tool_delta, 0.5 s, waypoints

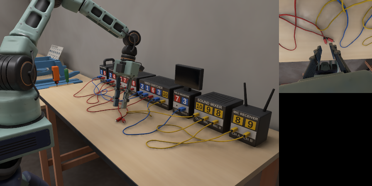R -83 333 921, -18 95 -25, 81 0 -58, 34. Base. Camera 415, 0 30 95, 100 0 0

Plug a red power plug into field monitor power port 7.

R504500512500500500500 B500500500
